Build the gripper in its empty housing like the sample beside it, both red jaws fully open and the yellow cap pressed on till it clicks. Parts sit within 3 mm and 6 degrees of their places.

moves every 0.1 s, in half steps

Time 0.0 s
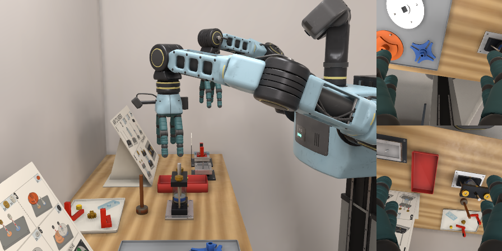C511 R518550589500600500517500401111t519434631i519566631m481566631r481434631e579512632 L487564486500600500483500599112t519566631i519434631m481434631r481566631e547522439

R504498498 L504498498
B501499497
B504497489
R502500500 L502500500 B509494478
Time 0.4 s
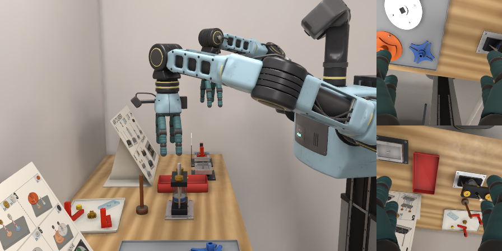C511 R519549591500600500515500401111t519434631i519566631m481566631r481434631e580512633 L486564488500600500485500599112t519566631i519434631m481434631r481566631e545522440

B513491467
B517487457
B521484447
B524482439
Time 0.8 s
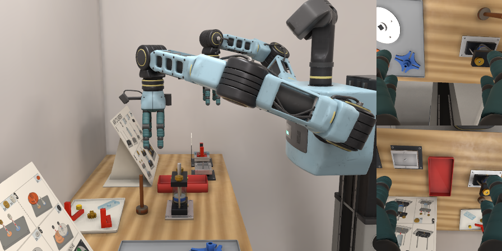C511 R521550607500600500501500400111t519434631i519566631m481566631r481434631e586512640 L474564510500600500498500600112t519566631i519434631m481434631r481566631e529522453

B526480431
B528478425
B530476421
B531476419
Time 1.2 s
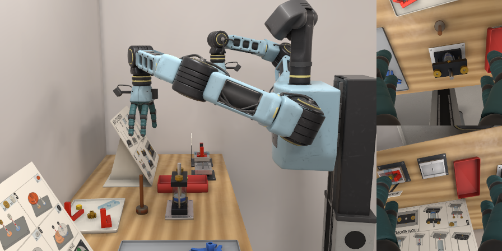C511 R529550633500600500480500402111t519434631i519566631m481566631r481434631e600512651 L462564549500600500520500598112t519566631i519434631m481434631r481566631e504522480

B531475418
B531475418
B530476420
B529477423
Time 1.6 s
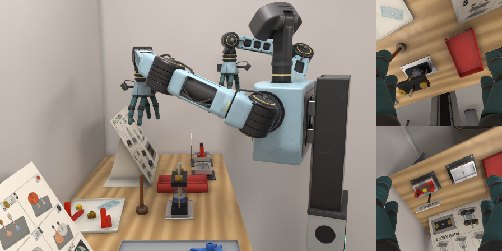C511 R545550659500600500457500410111t519434631i519566631m481566631r481434631e617512659 L460564593500600500542500591112t519566631i519434631m481434631r481566631e484522516

B527479428
B525481435
B522484444
B519486453
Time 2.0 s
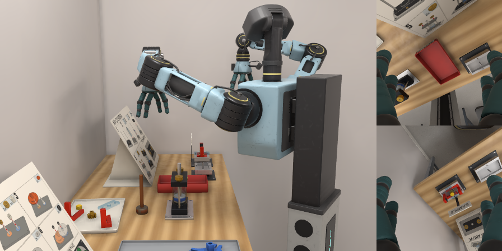C511 R560550676500600500442500419111t519434631i519566631m481566631r481434631e632512663 L465564626500600499558500581112t519566631i519434631m481434631r481566631e474522547

B515489462
B510492473
B506496484
hold
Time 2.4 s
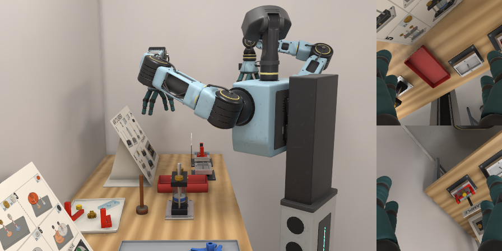C511 R567550681500600500436500423111t519434631i519566631m481566631r481434631e639512663 L468564638500600499563500577112t519566631i519434631m481434631r481566631e472522561

hold
hold
hold
hold
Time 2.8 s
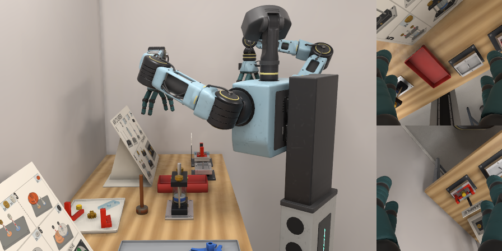C511 R567550681500600500436500423111t519434631i519566631m481566631r481434631e639512663 L468564637500600500564500577112t519566631i519434631m481434631r481566631e472522562

hold
hold
hold
L490512468502496502500t500497500i500504500m500504500r500496500
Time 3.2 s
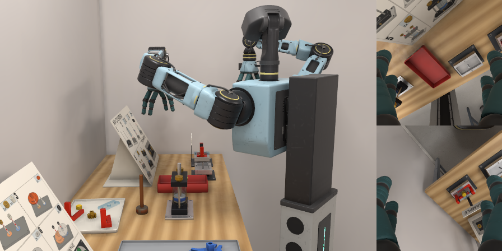C511 R567550681500600500436500423111t519434631i519566631m481566631r481434631e639512663 L468564637500600500564500577112t519566631i519434631m481434631r481566631e472522562

L481526439504490504500t500488500i500512500m500512500r500488500
L469542403504486506500t500488500i500512500m500512500r500488500
L462552378506482508500t500489500i500511500m500511500r500489500
L457558362506480508500t500489500i500511500m500511500r500489500
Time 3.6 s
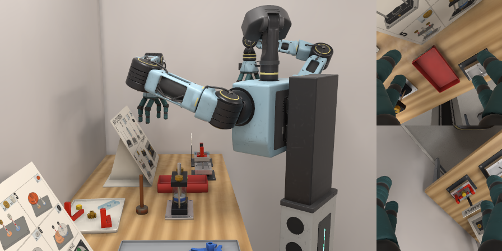C511 R567550681500600500436500423111t519434631i519566631m481566631r481434631e639512663 L463571622496600503557500582089t519552631i519447631m481447631r481553631e464523547

L457562356507478510500t500489500i500511500m500511500r500489500
L455564356505478510500t500489500i500511500m500511500r500489500
L453564358505478510500t500489500i500511500m500511500r500489500e493538358
L449564358505478510500t500489500i500511500m500511500r500489500e507540357
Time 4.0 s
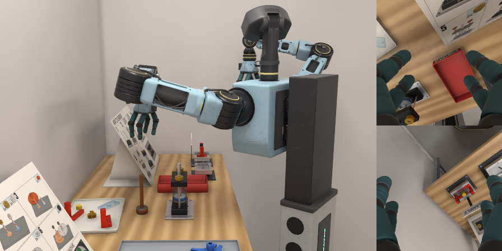C511 R567550681500600500436500423111t519434631i519566631m481566631r481434631e639512663 L455582599489599506546499589063t519538631i519460631m481460631r481540631e460529522

L445564359505476510500t500489500i500511500m500511500r500489500
L441564361505476510500t500494500i500512500m500512500r500488500
L437566363503476512500t500495500i500505500m500505500r500495500
L433566365503478512500t500496500i500505500m500505500r500495500
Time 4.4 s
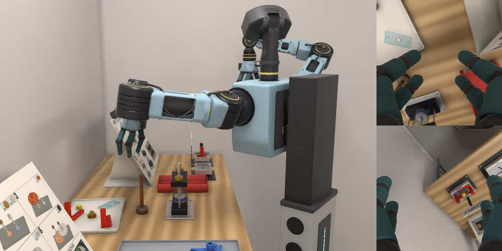C511 R567550681500600500436500423111t519434631i519566631m481566631r481434631e639512663 L446591579483598508536499593044t519530631i519470632m481470632r481530632e464538499

L431566367501478512500t500493499i500509498m500509498r500491498
L427566368501478512500t500499499i500502499m500502499r500498499
L425566372501478514500t500500499i500501500m500501500r500499500
L424564376501478514500t500502500
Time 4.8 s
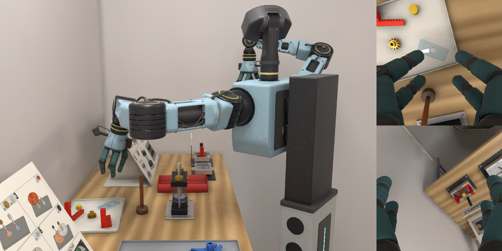C511 R567550681500600500436500423111t519434631i519566631m481566631r481434631e639512663 L434602558476597507524499597037t519527631i519474631m481474631r481526631e474547482

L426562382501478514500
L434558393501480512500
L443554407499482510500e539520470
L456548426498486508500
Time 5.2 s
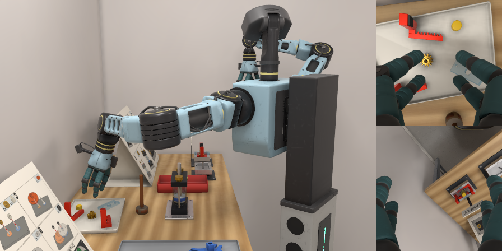C511 R567550680500600500436500423111t519434631i519566631m481566631r481434631e639512663 L422614538469595504511499599038t519527631i519473631m481473631r481527631e482551475

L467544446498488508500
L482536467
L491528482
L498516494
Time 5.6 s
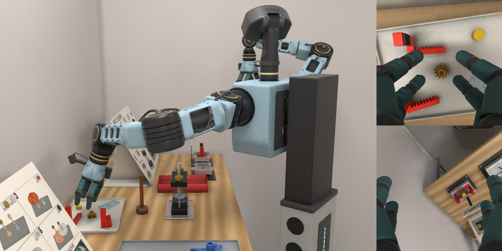C511 R566550680500600500436500423111t519434631i519566631m481566631r481434631e639512663 L418619533466594503508500600038t519528631i519473631m481473631r481527631e484553473

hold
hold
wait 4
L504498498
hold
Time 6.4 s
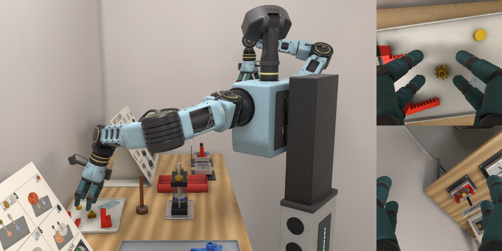C511 R567550681500600500436500423111t519434631i519566631m481566631r481434631e639512663 L418620533466594502508500600038t519528631i519473631m481473631r481527631e484553473

hold
L502498500
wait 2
L500520506500504500500
L499540510502508500500
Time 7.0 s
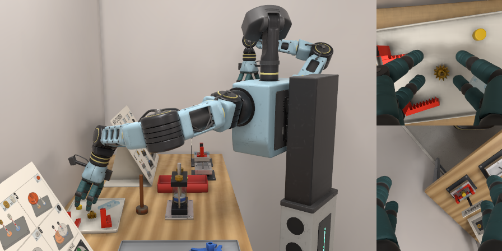C511 R567550681500600500436500423111t519434631i519566631m481566631r481434631e639512663 L418622533466594503509500600038t519528631i519473631m481473631r481527631e484553473

L498552508
L498544504
L500528500
L502512500
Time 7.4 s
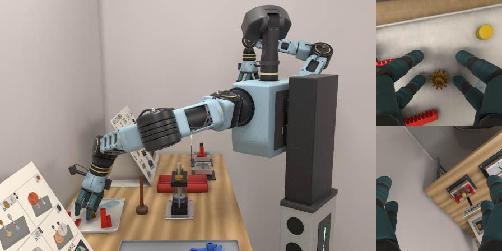C511 R566550681500600500436500423111t519434631i519566631m481566631r481434631e639512663 L418629534466594504511499599038t519528631i519473631m481473631r481527631e482552475

hold
hold
hold
Lm500509500r500493500
Lm500510500r500490500
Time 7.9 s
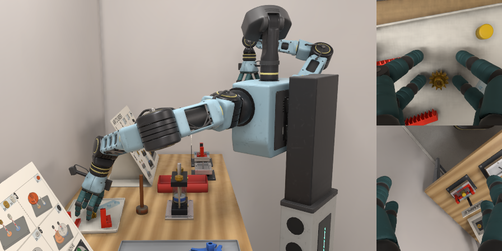C511 R567550681500600500436500423111t519434631i519566631m481566631r481434631e639512663 L418629534466594504511499599038t519528631i519473631m481477631r481524631e482552475

hold
hold
Lm500506499r500494499
Lm500508498r500491498
Lm500511497r500489497
Lm500512496r500487496
Lm500514496r500486496
Lm500515495r500485495
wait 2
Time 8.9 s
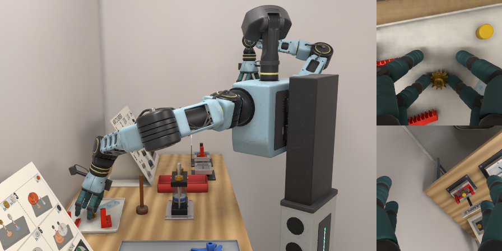C511 R567550681500600500436500423111t519434631i519566631m481566631r481434631e639512663 L418629534466594504511499599038t519528631i519473631m481481632r481519632e482552475

L502472502
L506444508500498500500
L522414529500496500500
L541402554500492500500
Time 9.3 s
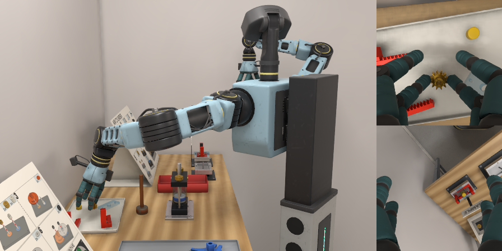C511 R566550680500600500436500423111t519434631i519566631m481566631r481434631e639512663 L419620537466594504510499600038t519528631i519473631m481481632r481519632e483552474

L564404583498490500500
L578414606498488500500
L590430622498488500500
L595442629500488498500e428458584
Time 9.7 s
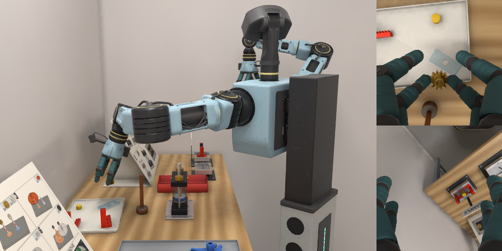C511 R567550681500600500436500423111t519434631i519566631m481566631r481434631e639512663 L432606554465594501503500600038t519528631i519473631m481481632r481519632e477549480

L599452633500488498500e423448604
L601456633500488498500e426440618
L605462631500488500500e435438634
L609466631500488500500
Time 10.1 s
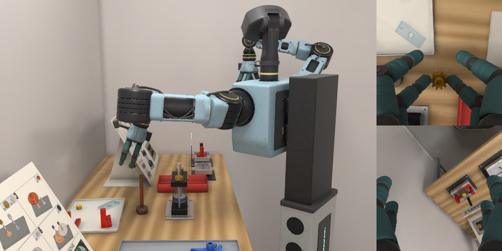C511 R567550681500600500436500423111t519434631i519566631m481566631r481434631e639512663 L448599576466594498496500600038t519528631i519473631m481481632r481519632e464540498

L613472628502488500500
L615478628502488498500
L619484626502488498500
L622488622502490498500e511470674
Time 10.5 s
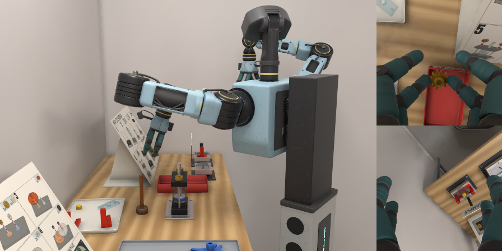C511 R567550681500600500436500423111t519434631i519566631m481566631r481434631e639512663 L466595598466594496489500599038t519528631i519473631m481481632r481519632e459533525

L626494620502490498500
L628498616502490498500
L630506615502488498500
L630512613502488498500
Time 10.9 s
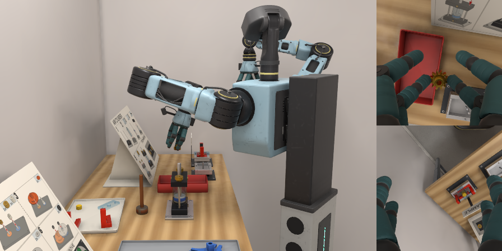C511 R567550681500600500436500423111t519434631i519566631m481566631r481434631e639512663 L484595615466594494484501599038t519528631i519473631m481481632r481519632e464530553

L626522608502488500500
L619532600502490500500
L601548585504490500500
L580562566504492498500
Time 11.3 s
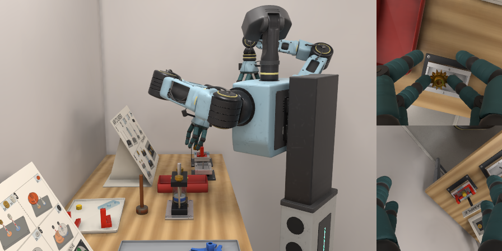C511 R567550681500600500436500423111t519434631i519566631m481566631r481434631e639512663 L503600633466594491477501597038t519528631i519473631m481481632r481519632e478534576

L552568541504494498500
L529564523
L512552507502498500500
L506536502
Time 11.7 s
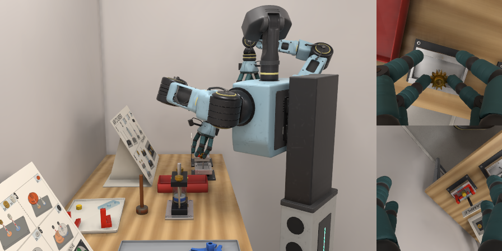C511 R567550681500600500436500423111t519434631i519566631m481566631r481434631e639512663 L510611639467594491474501597038t519528631i519473631m481481632r481519632e485540583

L502520498
hold
hold
hold
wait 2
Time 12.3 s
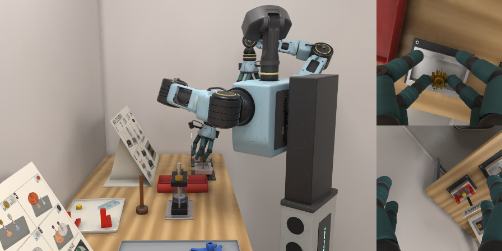C511 R567550681500600500436500423111t519434631i519566631m481566631r481434631e639512663 L510613639467594491474500597038t519528631i519473631m481481632r481519632e485541583

hold
L500498496
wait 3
L500502496
L500506496500502498500
L500510496500502496500
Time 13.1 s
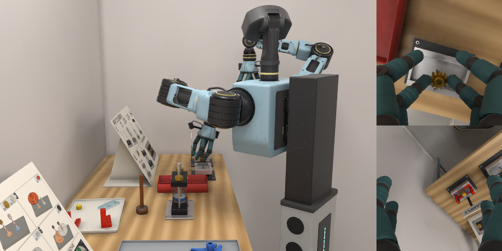C511 R567550681500600500436500423111t519434631i519566631m481566631r481434631e639512663 L510614638468594491475500597038t519528631i519473631m481481632r481519632e485542583

L500512496
L500512496
L500512498
L500512498
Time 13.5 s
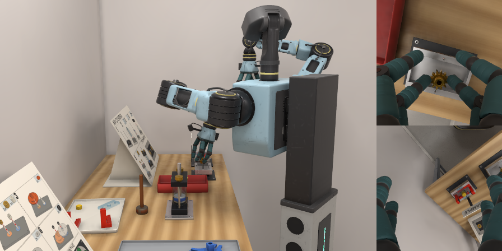C511 R567550681500600500436500423111t519434631i519566631m481566631r481434631e639512663 L510616638469595491475501597038t519528631i519473631m481481632r481519632e484543583

L500514498
L500514496
L500512496
L500512496
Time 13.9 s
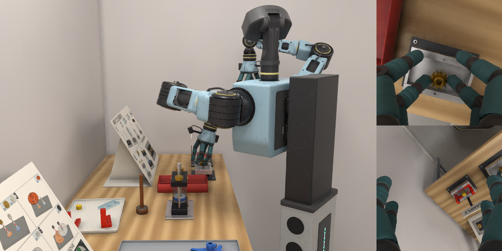C511 R567550681500600500436500423111t519434631i519566631m481566631r481434631e639512663 L510618638469595491475501597038t519528631i519473631m481481632r481519632e485544583

L500512496
L500514496
L500512498
L500512498
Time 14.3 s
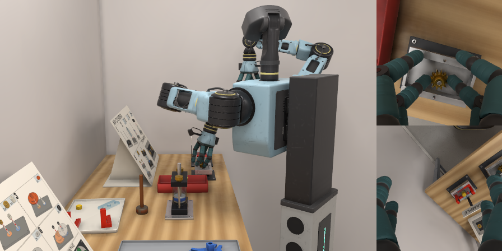C511 R567550681500600500436500423111t519434631i519566631m481566631r481434631e639512663 L510620638469595491475501597038t519528631i519473631m481481632r481519632e485545583

L500512496
L500512496
hold
hold
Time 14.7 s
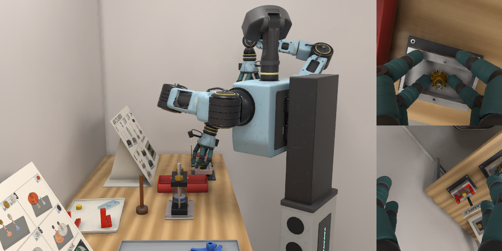C511 R567550681500600500436500423111t519434631i519566631m481566631r481434631e639512663 L510622638469595491475501597038t519528631i519473631m481482632r481519632e485546584

hold
Lm500502499r500498499
L500498498m500501500r500499500
L500496498t500501500i500499500m500499500r500501500
Lt500499500i500501500
L500494496t500497500
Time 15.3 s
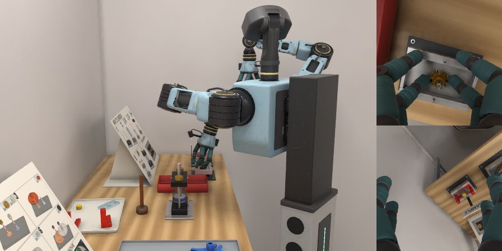C511 R567550681500600500436500423111t519434631i519566631m481566631r481434631e639512663 L510622638469595491475501597039t519528631i519473631m481480632r481520632e485546584

L500490496t500497500
L500472496500498500500
L498450494502494500500
L491416484502484498500m500496500r500504500
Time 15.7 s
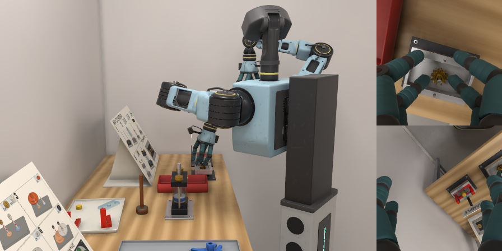C511 R567550681500600500436500423111t519434631i519566631m481566631r481434631e639512663 L510617638469595491473500596035t519525631i519474631m481480632r481520632e484544583

L480390469502472494500m500494499r500506499
L461382440502462492500t500501500
L441388413504456492500r500503499
L426408388504454492500m500499500
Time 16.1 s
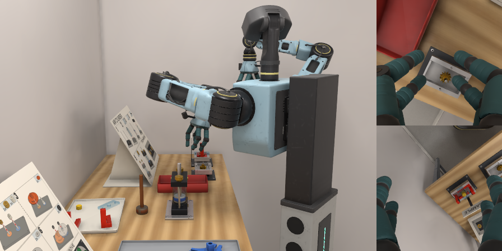C511 R567550681500600500436500423111t519434631i519566631m481566631r481434631e639512663 L503598628475596488454499589035t519526631i519474631m481474631r481526631e476535574

L417428374504454492500
L413446364502454492500e427474358
L411460360502452492500
L408468357504452492500
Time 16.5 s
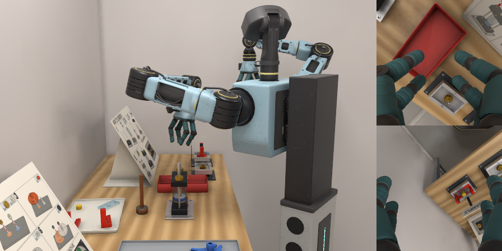C511 R567550681500600500436500423111t519434631i519566631m481566631r481434631e639512663 L491590609482597486435499576036t519526631i519474631m481474631r481526631e463530551

L408476355504452492500
L408480355504454494500
L408486355504454494500
L408492355506454496500
